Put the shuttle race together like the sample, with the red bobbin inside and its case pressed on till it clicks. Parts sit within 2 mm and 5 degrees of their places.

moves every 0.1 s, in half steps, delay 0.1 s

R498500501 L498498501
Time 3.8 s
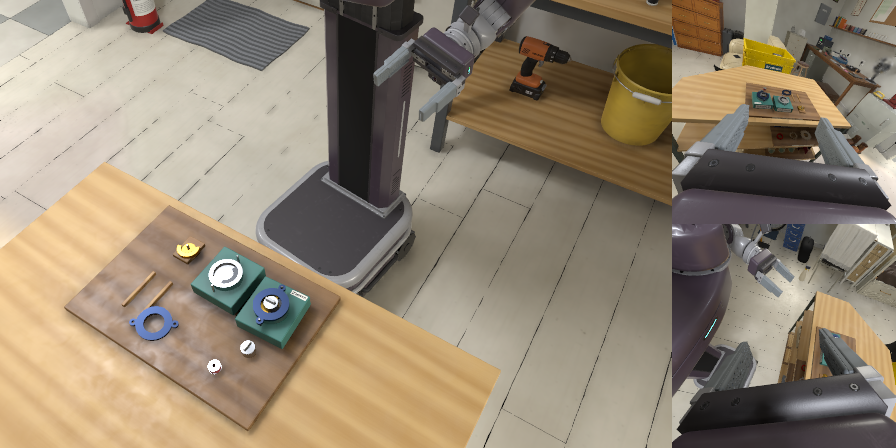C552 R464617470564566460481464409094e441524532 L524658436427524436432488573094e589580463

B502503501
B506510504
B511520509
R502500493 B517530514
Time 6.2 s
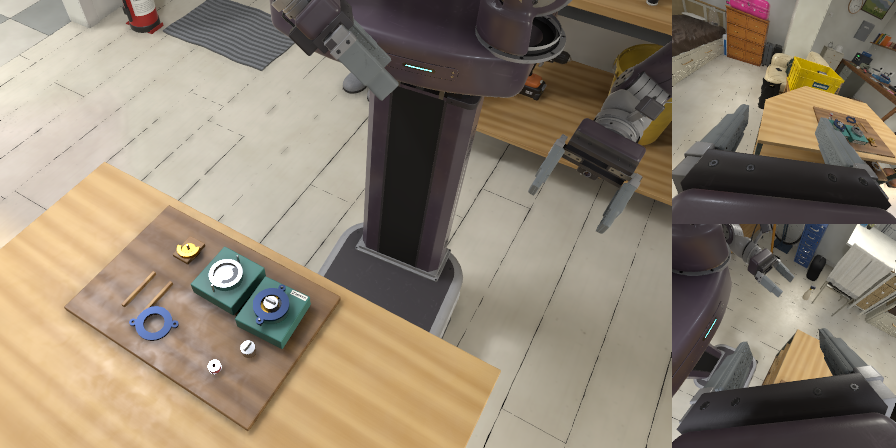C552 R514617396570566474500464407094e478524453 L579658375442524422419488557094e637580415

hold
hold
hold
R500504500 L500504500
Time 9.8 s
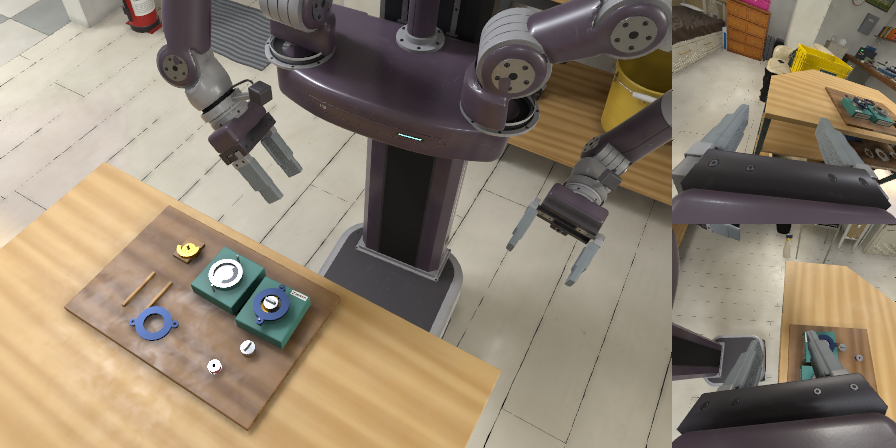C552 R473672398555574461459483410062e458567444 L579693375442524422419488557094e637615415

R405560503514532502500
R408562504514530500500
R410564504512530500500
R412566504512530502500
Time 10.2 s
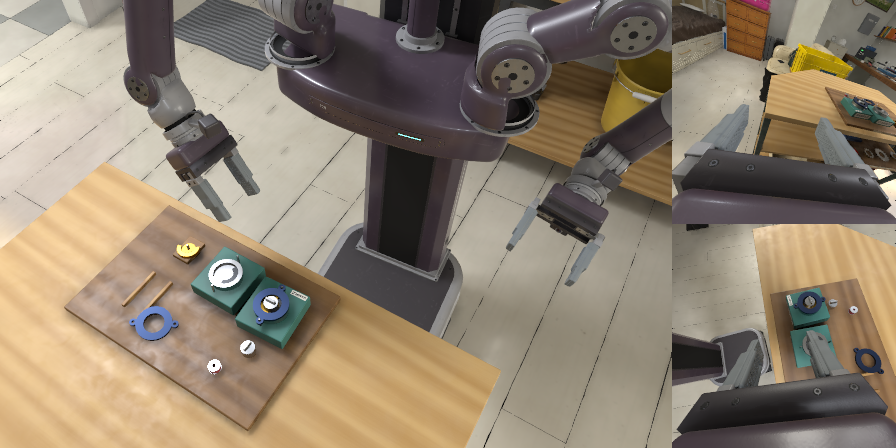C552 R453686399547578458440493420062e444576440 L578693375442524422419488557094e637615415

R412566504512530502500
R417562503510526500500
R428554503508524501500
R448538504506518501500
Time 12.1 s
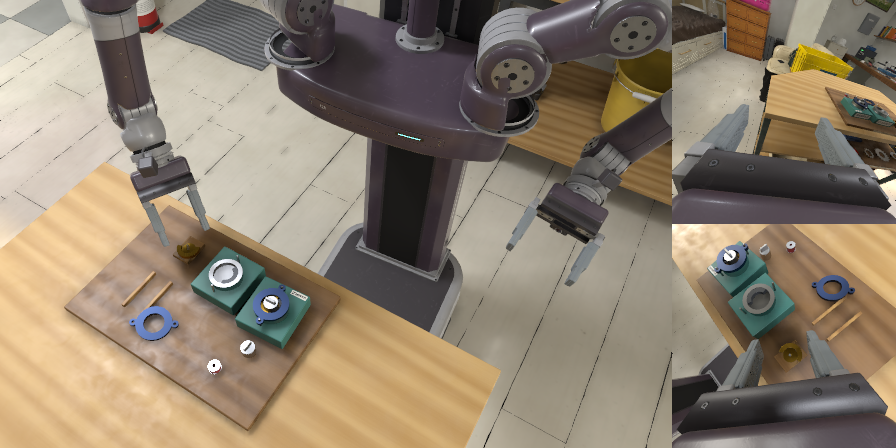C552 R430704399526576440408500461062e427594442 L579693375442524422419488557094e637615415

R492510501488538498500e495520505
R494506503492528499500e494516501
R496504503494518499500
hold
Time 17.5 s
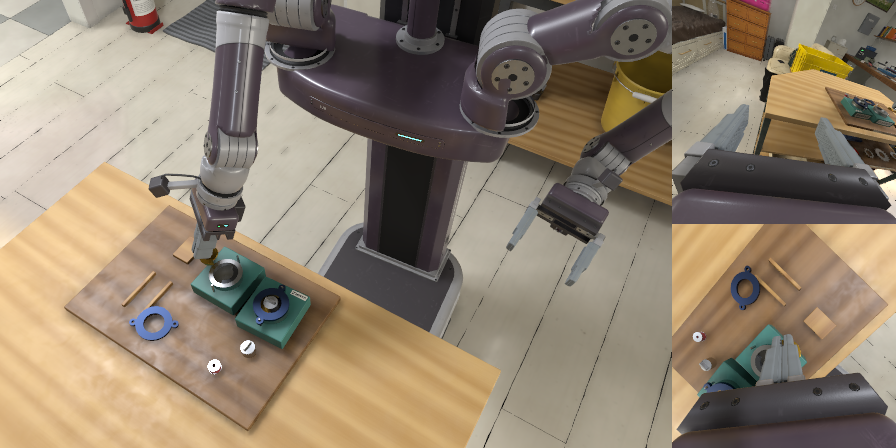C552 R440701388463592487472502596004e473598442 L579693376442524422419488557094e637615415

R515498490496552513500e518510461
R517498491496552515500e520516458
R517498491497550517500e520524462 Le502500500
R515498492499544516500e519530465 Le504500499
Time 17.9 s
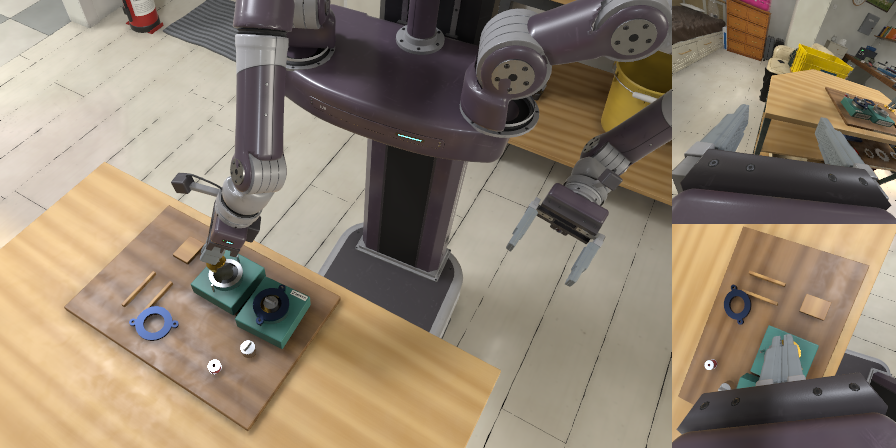C552 R444701385451587501510504599004e477602433 L579693375442524422419488557094e638616415

R513498494500536512500
R510498496499524508500
R504498499501512504500
R500500502500504502500
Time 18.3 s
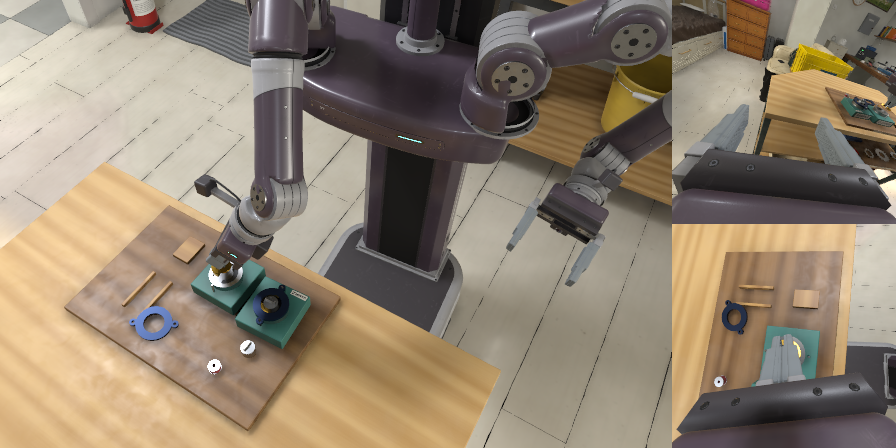C552 R446701384446583511528505596004e480606428 L579693375442524422419488557094e638616415

hold
hold
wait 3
R498500500500502500500
hold
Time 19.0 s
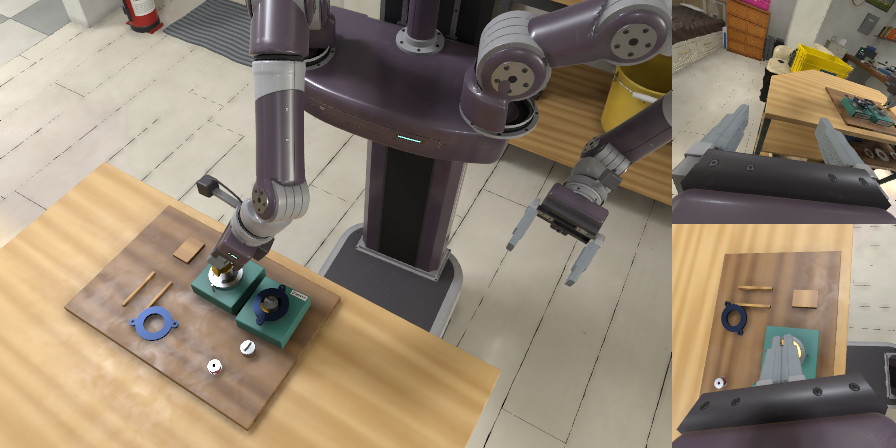C552 R446701384446583512529506596004e480606428 L579693375442524422419488557094e638616415

hold
R500498502
R500498502
hold
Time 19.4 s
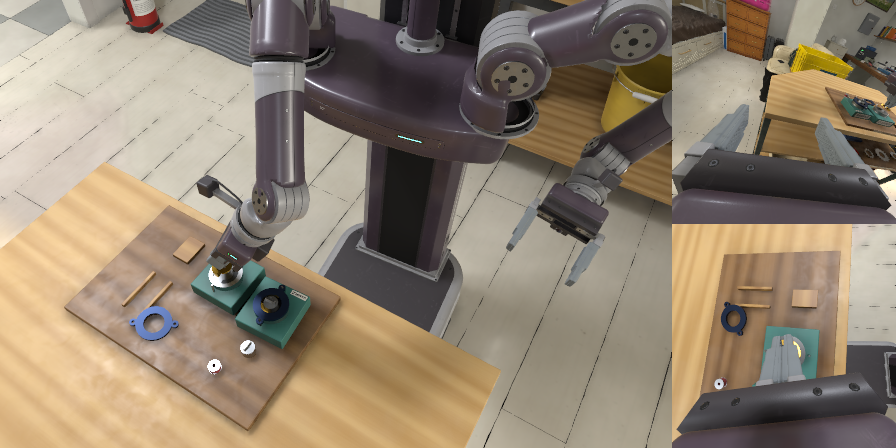C552 R446701384446583512529506595004e480606428 L579693375442524422419488557094e638616415

hold
hold
hold
hold
R496498503
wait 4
R500506500
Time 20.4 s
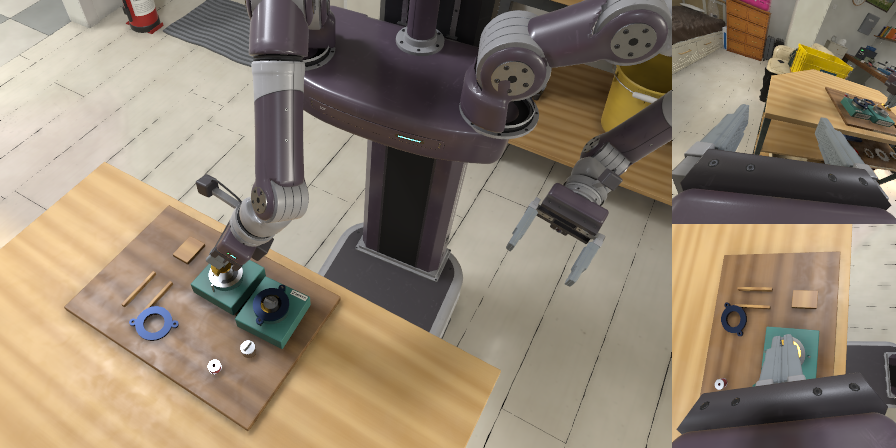C552 R446701384446583512529506595004e479606428 L579693375442524422419488557094e638616415

R500510498
R500510498
R500510500
R500508500
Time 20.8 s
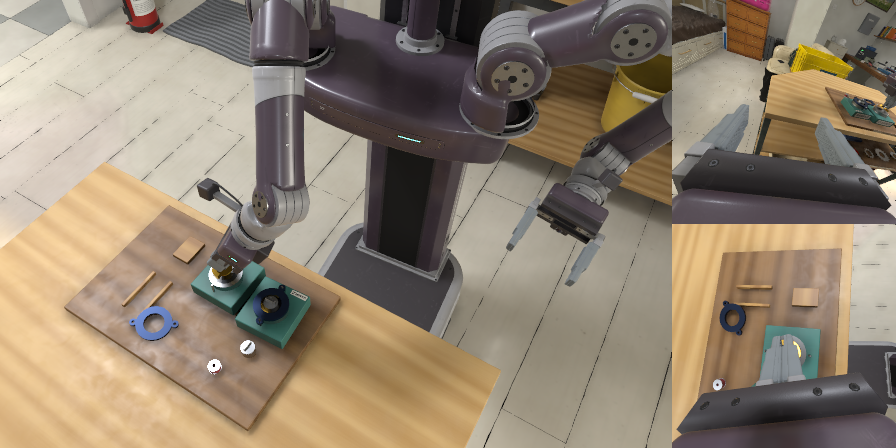C552 R446703384446583512529506595004e480608427 L579693375442524422419488557094e638616415

R498506500
R494504503
R493502505500500502500
R495498505503500508500
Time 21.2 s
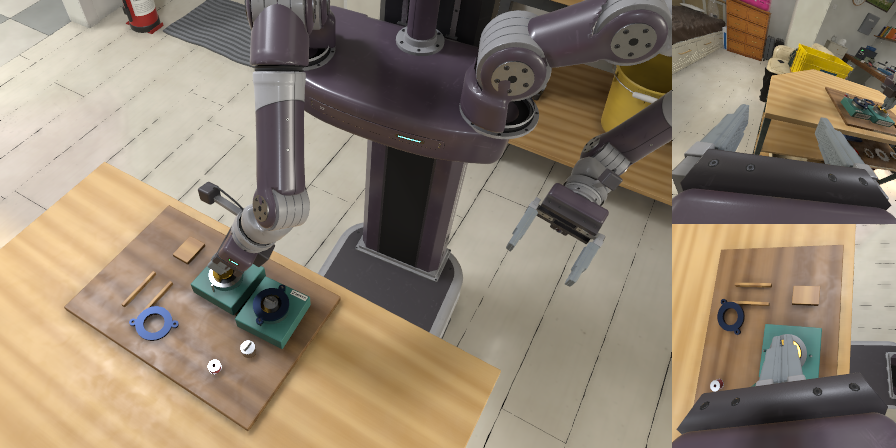C552 R445704384446583512529506595004e479608427 L579693375442524422419488557094e638616415

R496498503508500513500
R498500502511500517500
R498500500511498519500
R500502500511498519500
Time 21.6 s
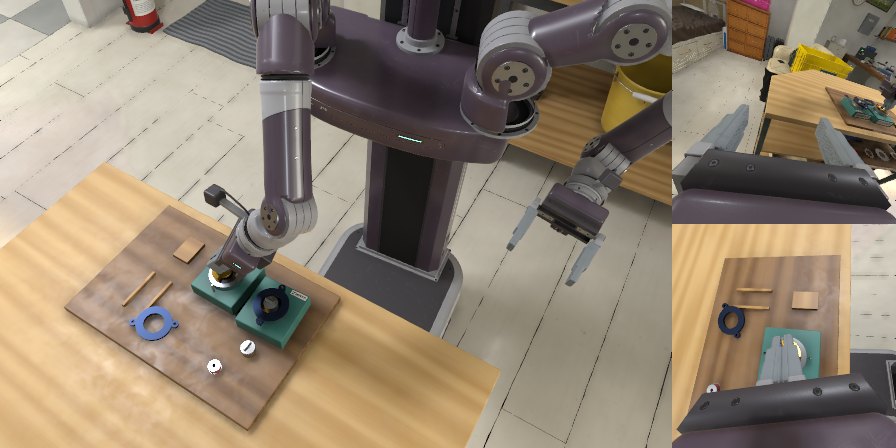C552 R446704384438576517529503596004e482612423 L579693375442524422419488557094e638616415

R500504500508500515500
R500506500505500507500
R500506500
R500506500500500500500
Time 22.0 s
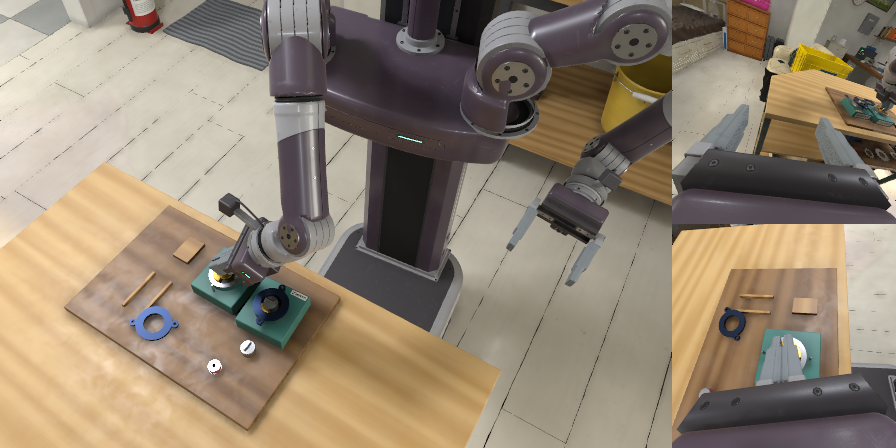C552 R446705384431570521528500596004e484616420 L579693375442524422419488557094e638616415

hold
R500502500
hold
hold
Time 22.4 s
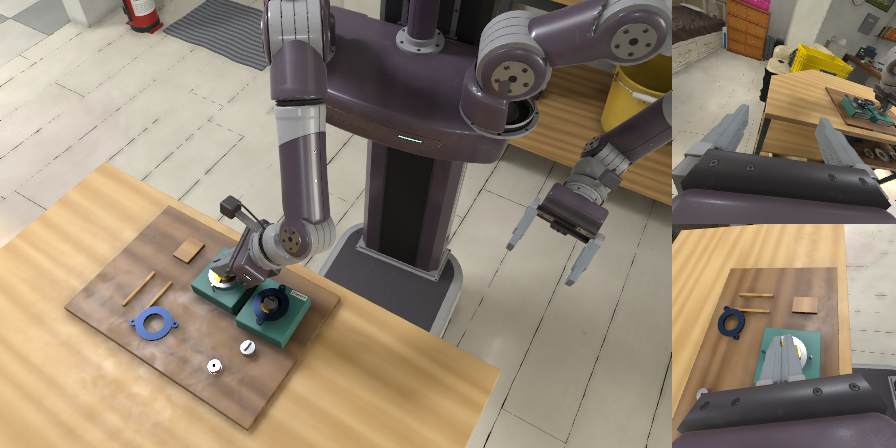C552 R446706384431569521529500596004e484617420 L579693375442524422419488557094e638616415

R498500500500500500511
hold
hold
hold
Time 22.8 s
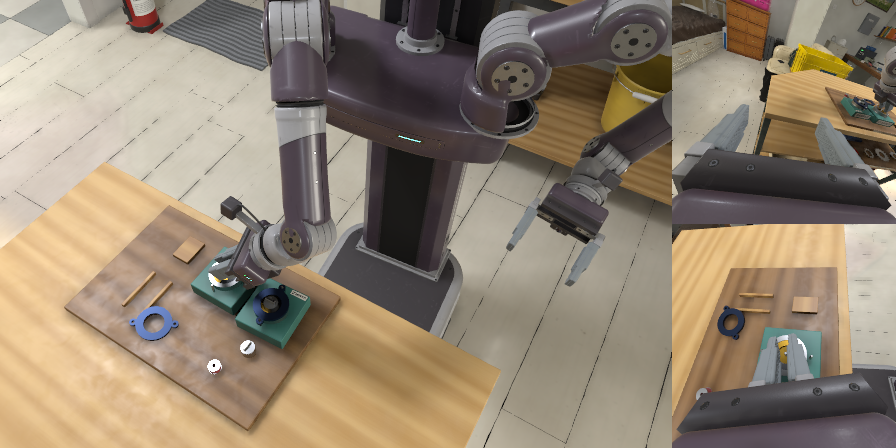C552 R446706384431569521529500596015e484617420 L579693375442524422419488557094e638616415

hold
R500494502
R500488502
R500480498
R499470492
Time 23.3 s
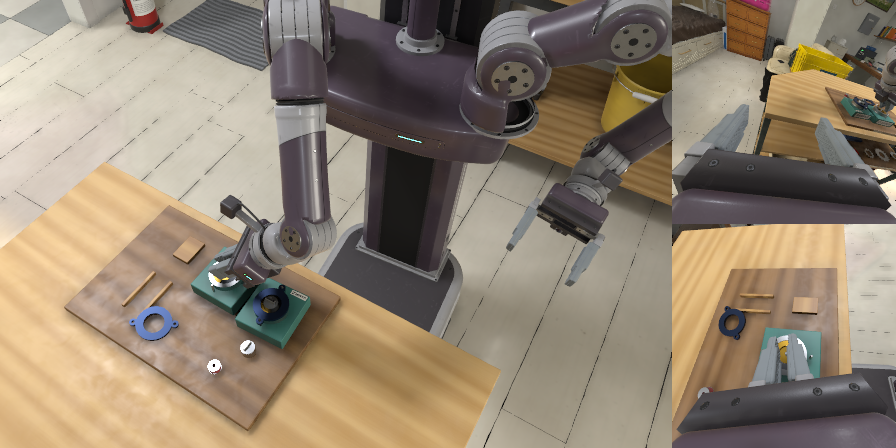C552 R446704384431569521529500596015e484615420 L579693375442524422419488557094e638616415

R498470476500498500500
R497476456500496500530
R497490430500492502500
R496504412500490502500
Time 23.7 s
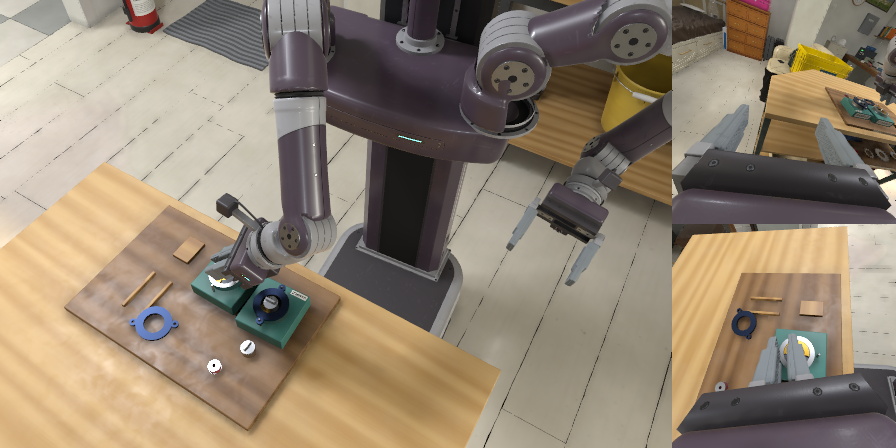C552 R446698376430569519527500596015e484616417 L579693376442524422419488557094e638616415

R497518403500490502500
R497528403498490502500
R498534411498490502500
R498536423498490502500
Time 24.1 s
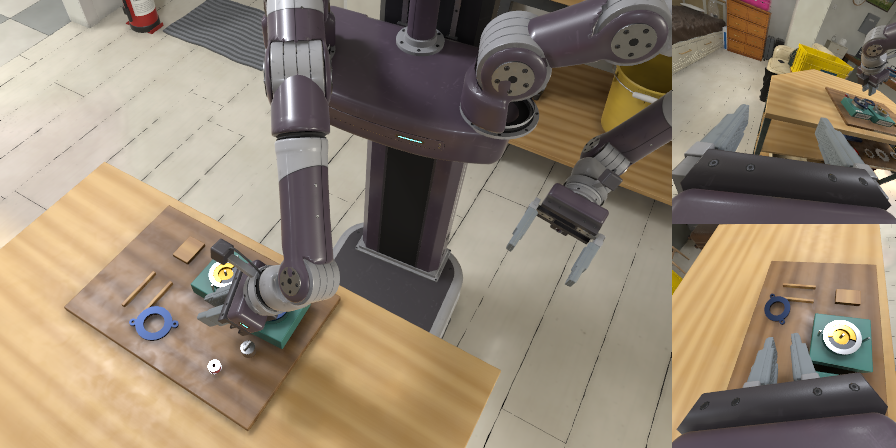C552 R446703355428568515520499598045e485632405 L579693375442524422419488557094e638616415

R498530446
R499520468498494500500
R500510484498496500500
hold
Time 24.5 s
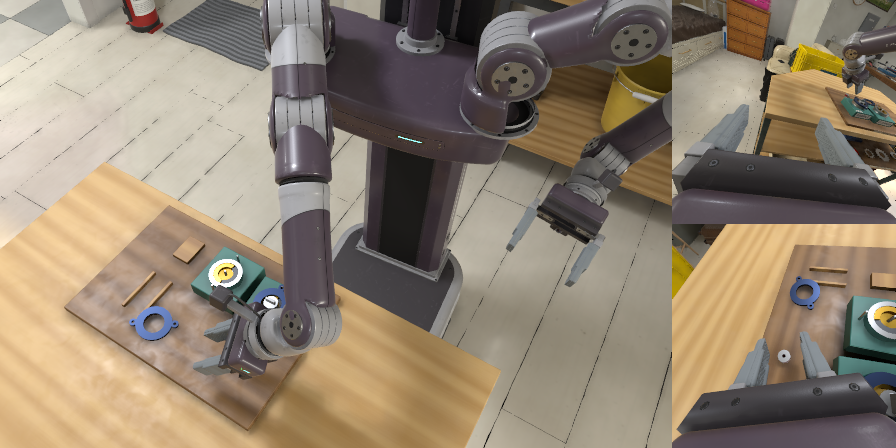C552 R445708345427567513516499599045e485644401 L579693375442524422419488557094e638616415

hold
hold
hold
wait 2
R498506502500500500488
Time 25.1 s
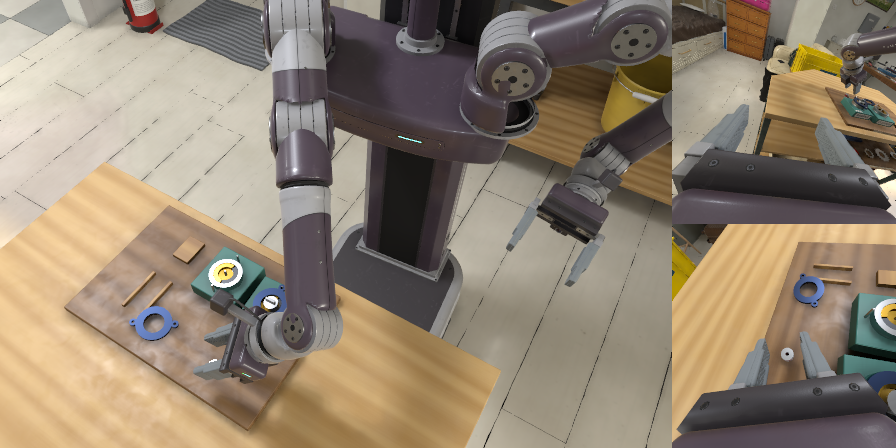C552 R445709344427567512516500599045e485644401 L579693375442524422419488557094e638616415

R496514503e499504494 Le502500500
R496522503
R496524503
R498520502
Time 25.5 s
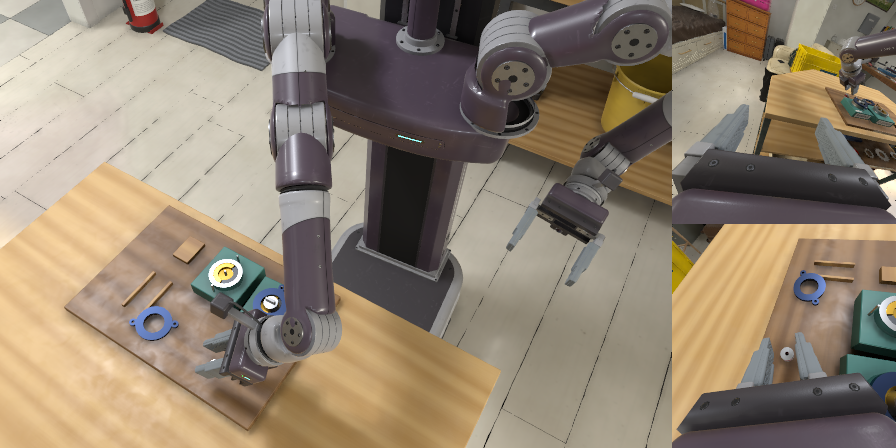C552 R445712345427567512516499599033e485646400 L579693375442524422419488557094e638616415

R498510502498500500500
hold
R500500502
hold
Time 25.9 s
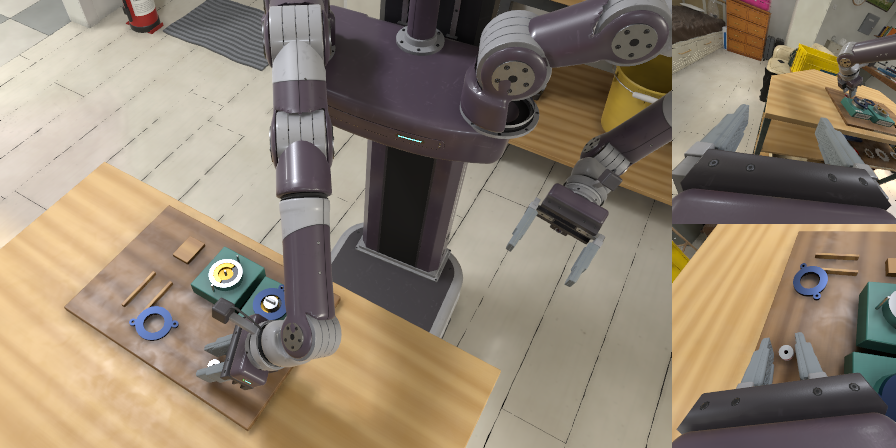C552 R445715344427567512516500599033e485648400 L579693375442524422419488557094e638616415

R498500502500500500478
hold
hold
hold
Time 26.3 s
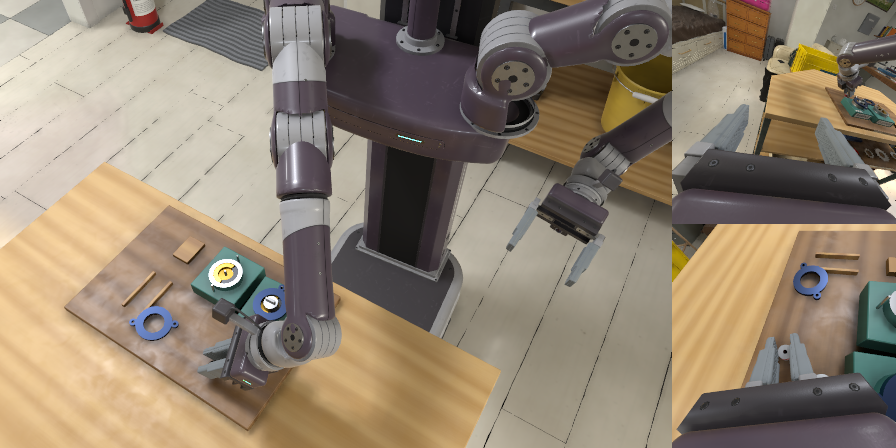C552 R445715344427567512516500599019e485648400 L579693375442524422419488557094e638616415

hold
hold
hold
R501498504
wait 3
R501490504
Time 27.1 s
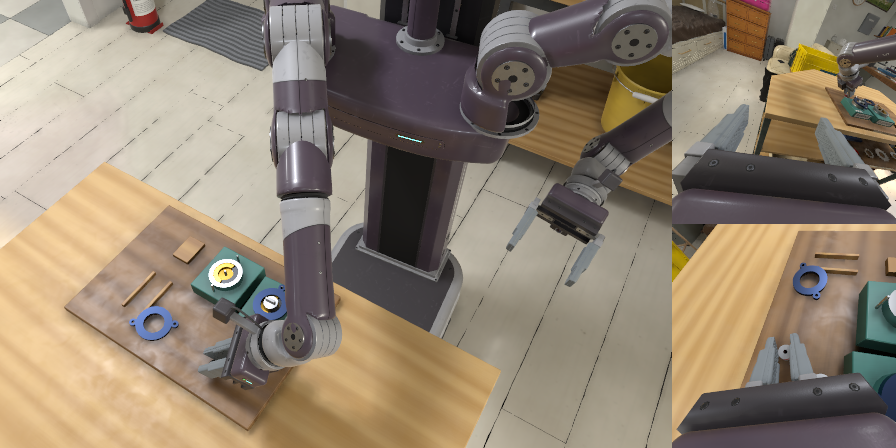C552 R445715345427567512516500599019e485648400 L579693375442524422419488557094e638616415

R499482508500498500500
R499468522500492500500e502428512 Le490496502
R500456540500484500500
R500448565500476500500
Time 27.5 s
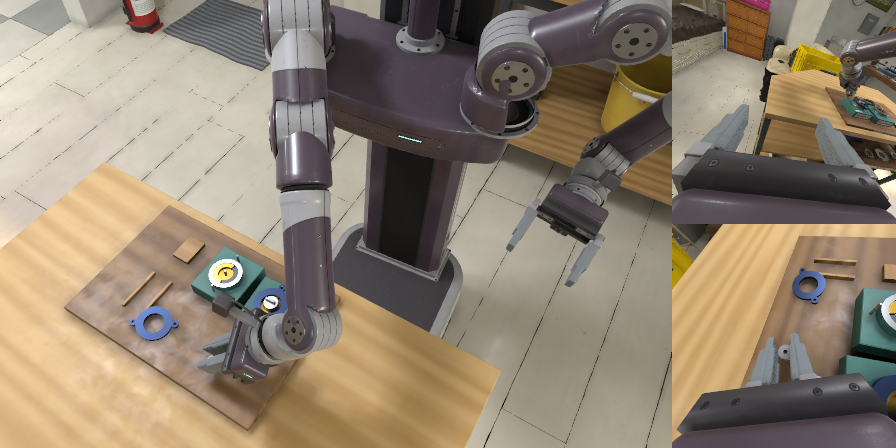C552 R445710347426567508511501599020e486634403 L579693375442524422419488557094e637615415

R501450585500470500500
R501458597502464500500
R500468601502464500500
R501480595502466500500
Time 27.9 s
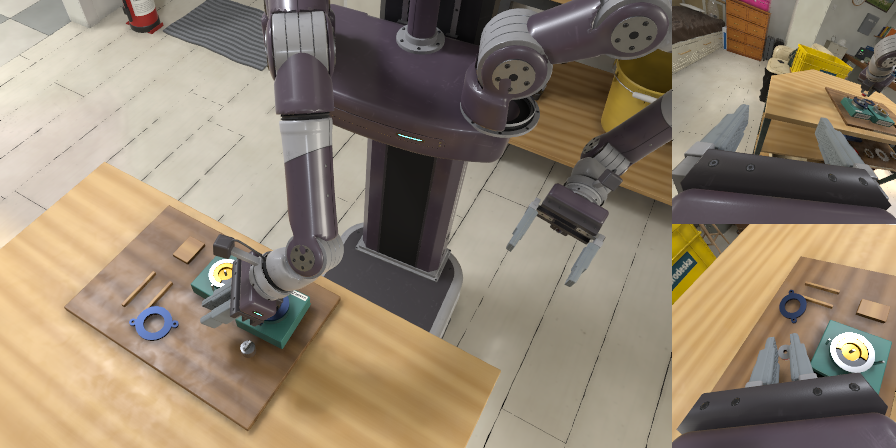C552 R446701365426567489486501599019e485610421 L579693375442524422419488557094e637615415

R501492585502468500500
R501502561502476500500e497468547 Le498500500
R500506538500486500500
R499504516
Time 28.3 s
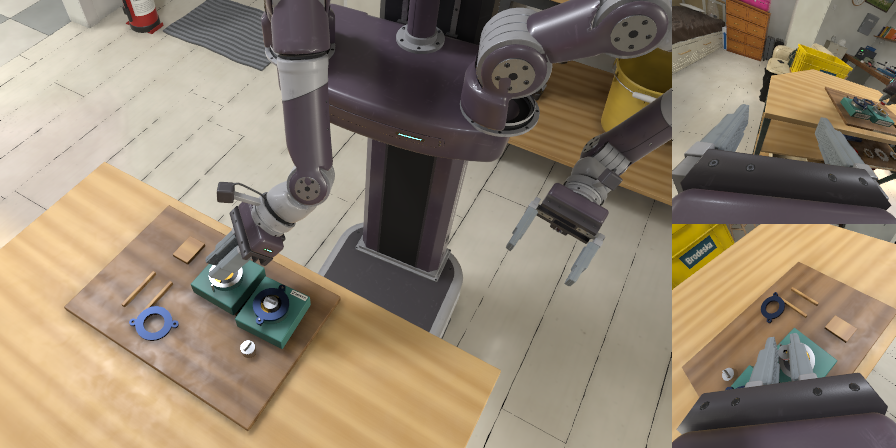C552 R447699380430567474466501594019e485603432 L579692376442524422419488557094e637615415

hold
R498500502502500500500
hold
hold
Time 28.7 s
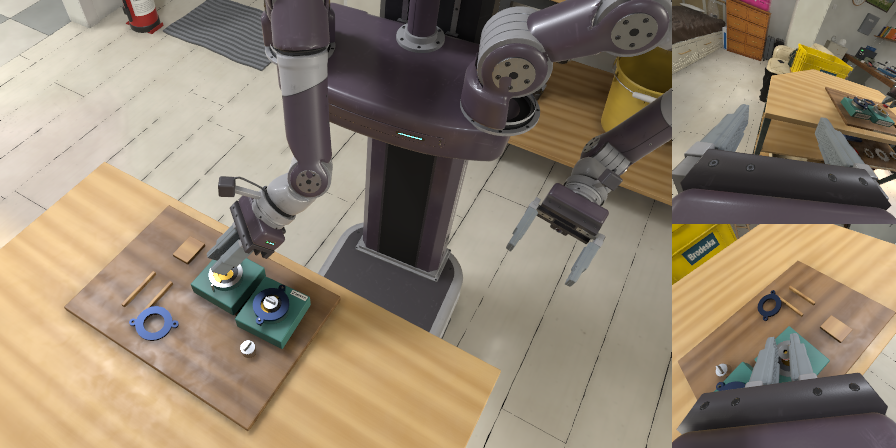C552 R447700382431567474465500594019e485602433 L579693375442524422419488557094e637615415

hold
hold
hold
R498498500
hold
R498500500
R498500500
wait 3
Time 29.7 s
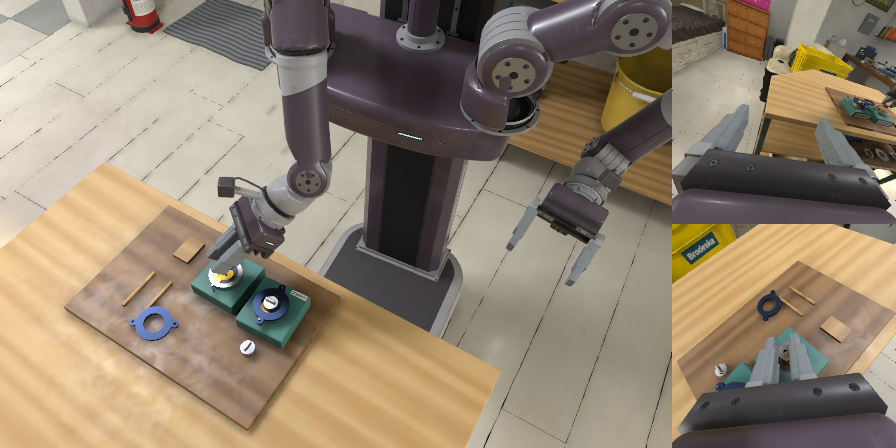C552 R446700382431567474465500594019e485602433 L579693375442524422419488557094e637615415

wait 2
R500500502
R503504504
R503508504
R502508502
R500506502
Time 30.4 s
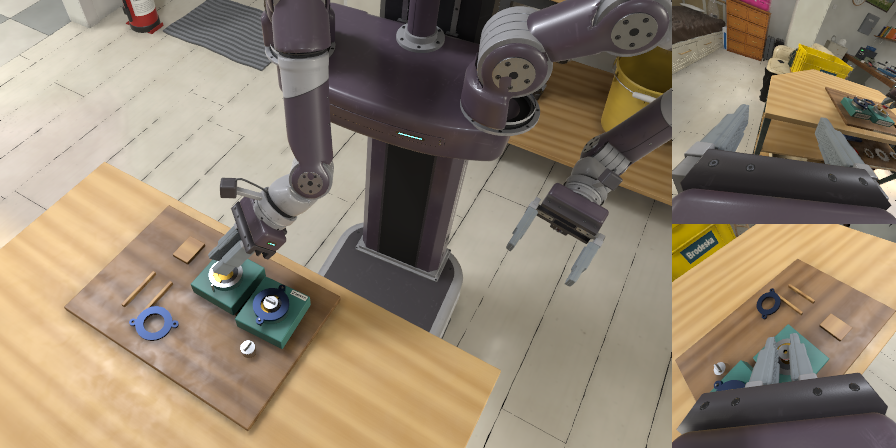C552 R447701382430567474465500594019e485603432 L579693375442524422419488557094e637615415

R498506502
R498506500
R498506500
R498508502
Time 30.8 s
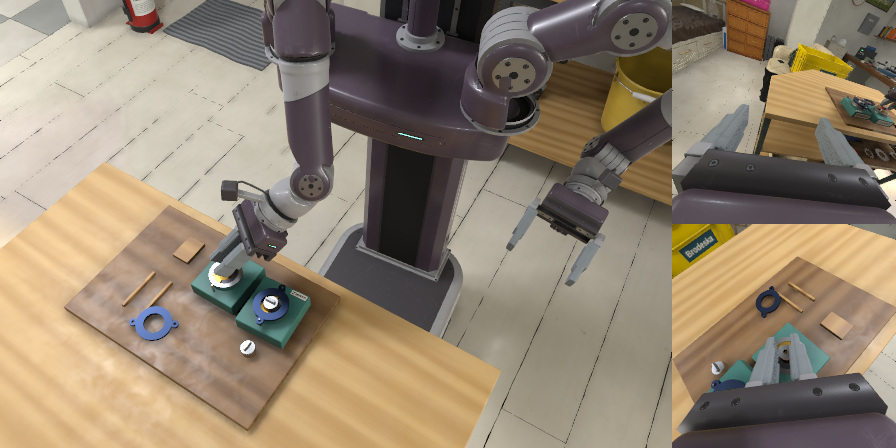C552 R447703382430567474465500594019e485605432 L579693375442524422419488557094e637615415

R498508502498500500500
R498508500
R500508500
R500508500
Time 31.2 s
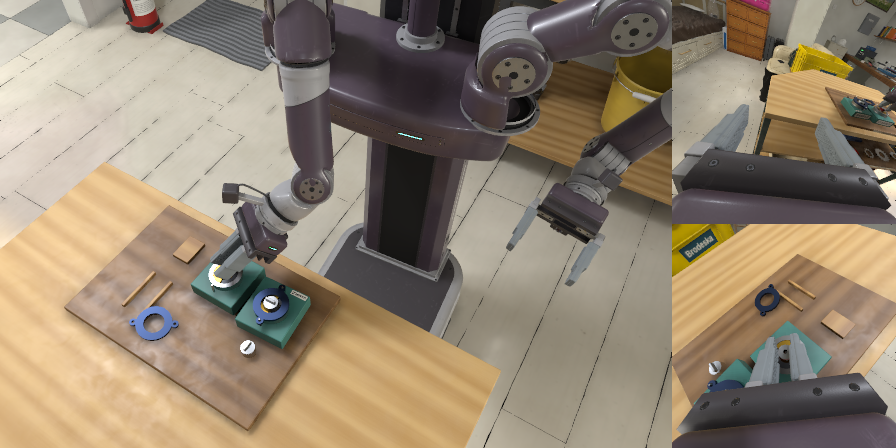C552 R447705382430567473465501594019e485606431 L579693375442524422419488557094e637615415

R498508500
hold
hold
R500500502
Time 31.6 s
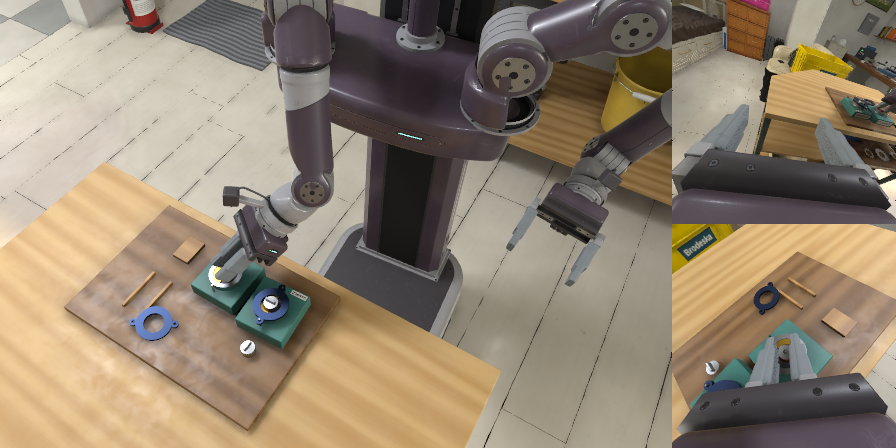C552 R447706382430567473465500594019e485607431 L579693375442524422419488557094e637615415

hold
hold
R498500500500500500510
R498500500500500500508
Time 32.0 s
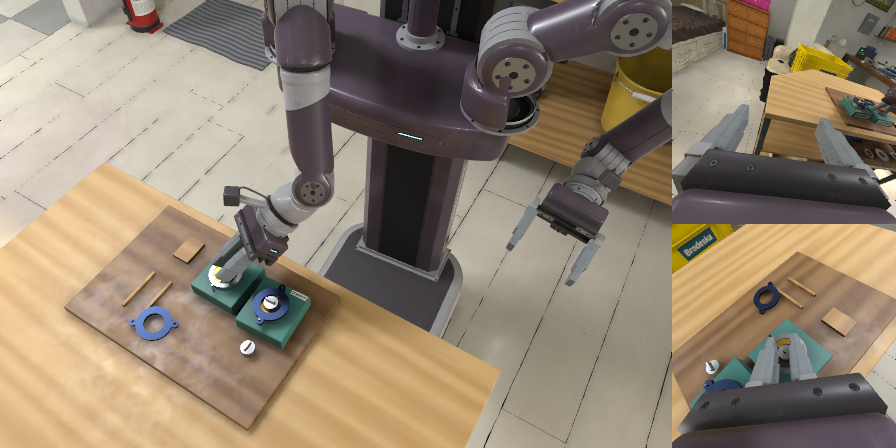C552 R447706382430566473465500594021e485607431 L579693375442524422419488557094e637615415

hold
hold
R498496502
R498490502
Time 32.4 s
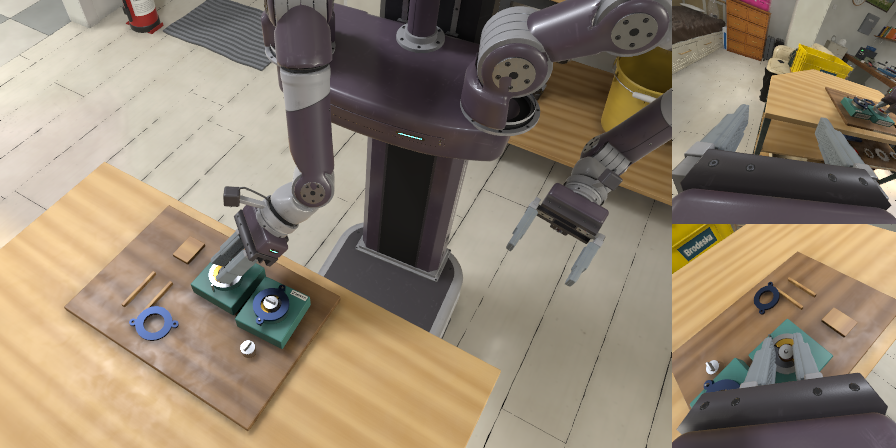C552 R447706382430566473465500594027e485607431 L579693375442524422419488557094e637615415

R496482501
R493472497500504500500
R482470491500514500500
R467474481500524500500
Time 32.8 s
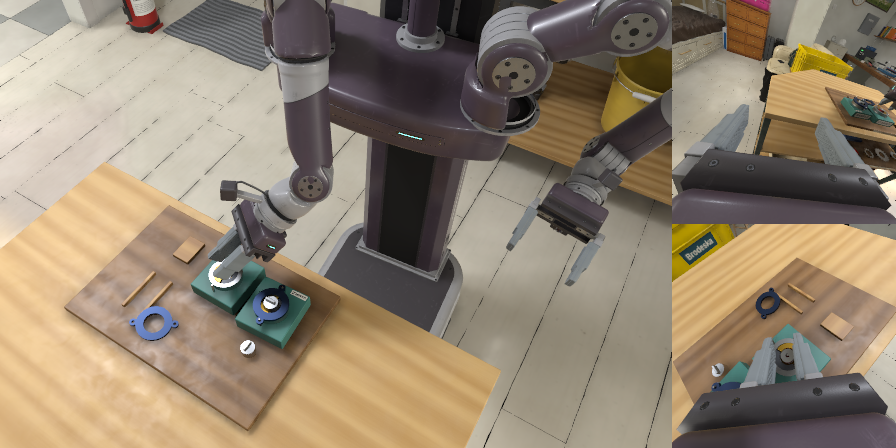C552 R446701381429566476469501595027e485604431 L579693376442524422419488557094e637615415

R449486472500536500540
R436502464500546500540
R431516460500552500536
R429524459500554500500
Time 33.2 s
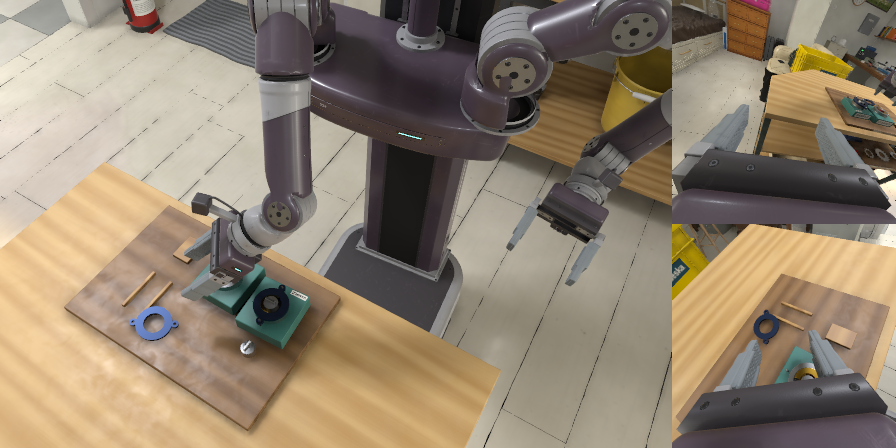C552 R433700374426567500501500600075e479610419 L579693375442524422419488557094e637615416

R433530460500550500500
R438534465500546500500
R451532473498536500500
R467524483498524500500
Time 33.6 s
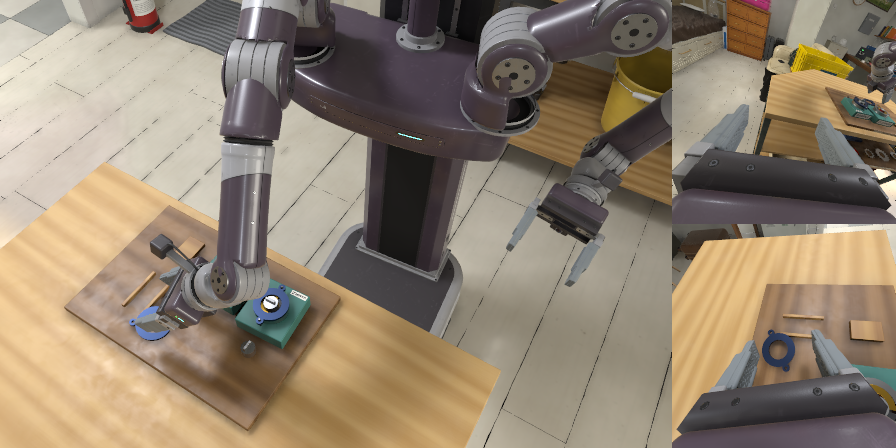C552 R420707366431567526534500594075e470628406 L578693375442524422419488557094e637615416

R482512491498512502500
hold
hold
R498498502500500500500
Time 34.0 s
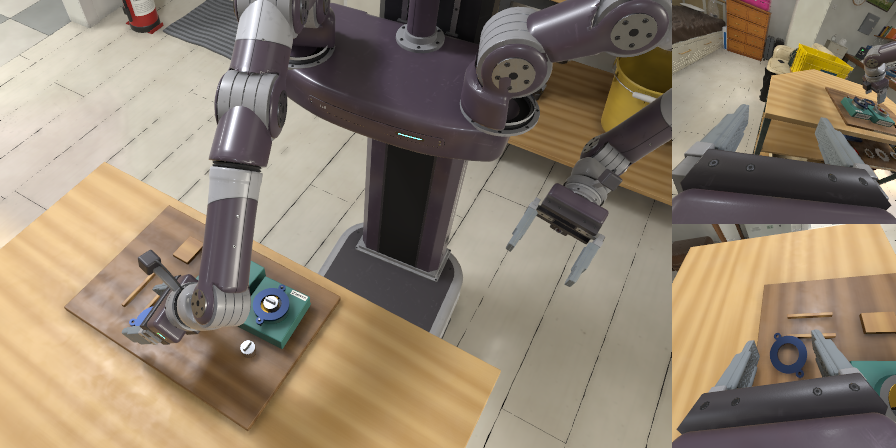C552 R418709364431567529540500592075e468633404 L579693375442524422419488557094e637615416

hold
hold
hold
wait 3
R501498504
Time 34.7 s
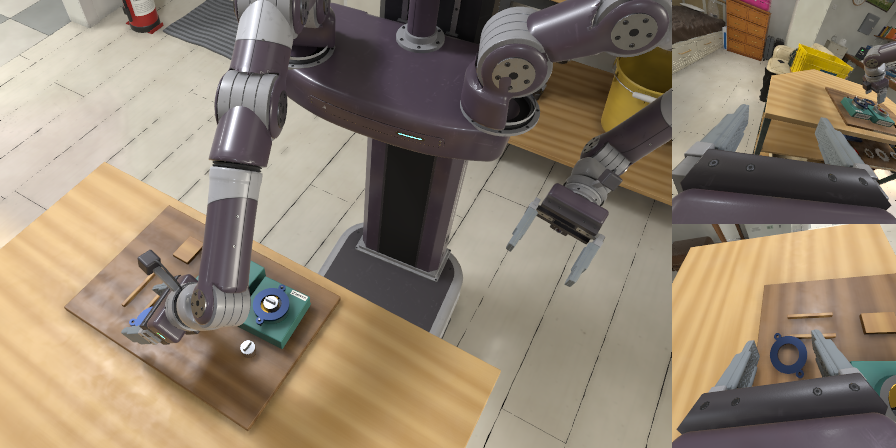C552 R417709364432567530540500592075e468634404 L579693375442524422419488557094e637615415

hold
hold
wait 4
R500502502502500502493
R500506502507500505500
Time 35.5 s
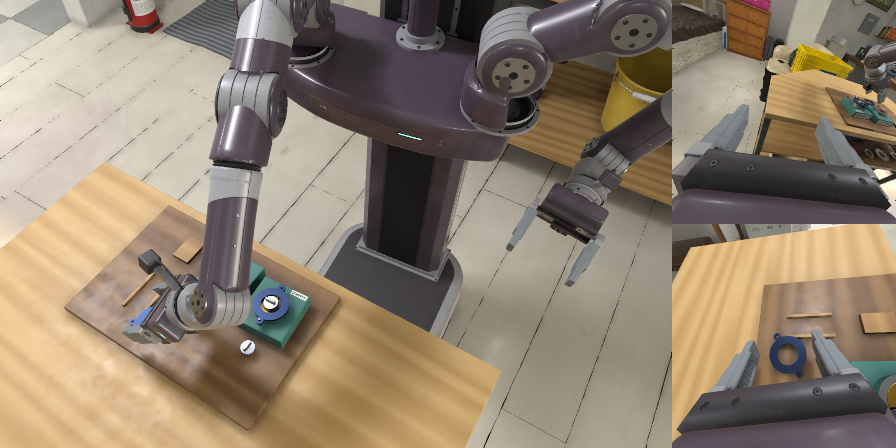C552 R418709365432567530540500592075e469634404 L579693375442524422419488557094e637615415

R498512500512500510500
R498516500516500514500
R498520502512500510500
R499518504507500505500
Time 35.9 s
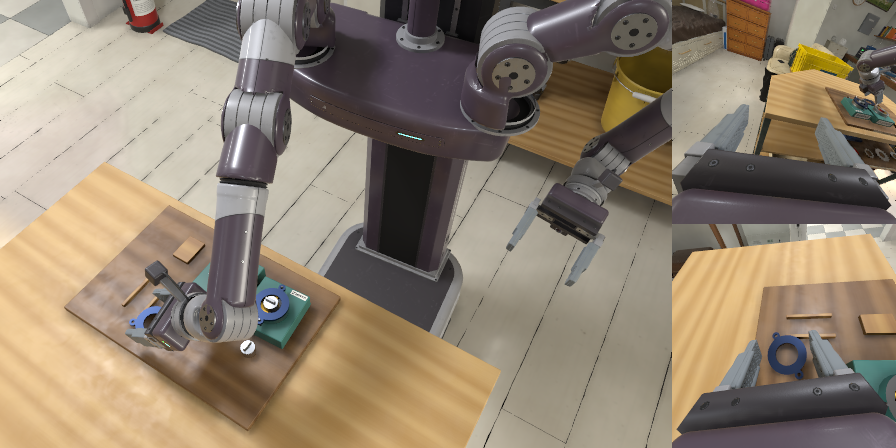C552 R418712364427558536540494591068e470645402 L579693375442524422419488557094e637615415

R499512504
R498506502
hold
hold
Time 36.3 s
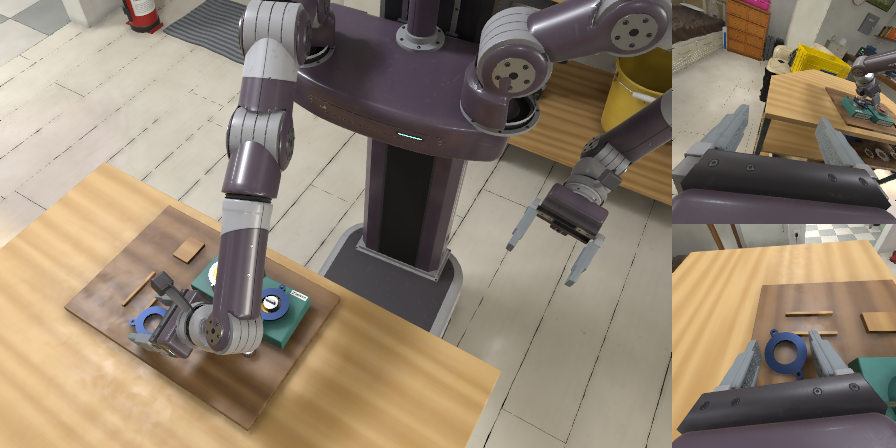C552 R417715365426557537541493591068e470648402 L579693375442524422419488557094e637615415

R500500502500498500478
hold
hold
hold
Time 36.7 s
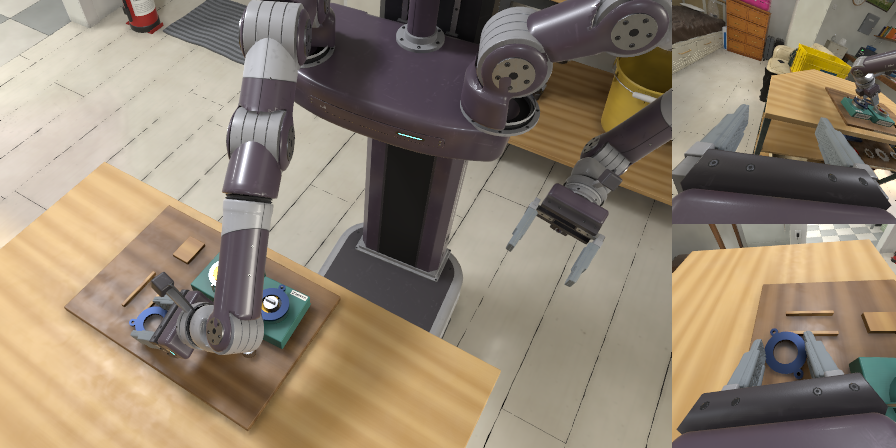C552 R418715364426556537540493591055e470648402 L579693375442524422419488557094e637615415

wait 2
R501494504
R503486506498498500500
R509474509498488500500
R518466513498478498500
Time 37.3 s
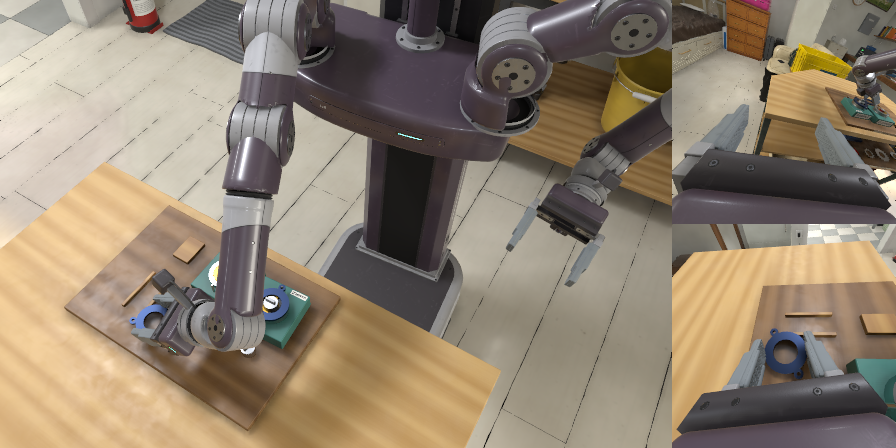C552 R418712365424556533536493593055e471642403 L578693375442524422419488557094e637615415

R532458521495468497500
R541456528495460495500
R545460531497454492500
R546466533499452492500
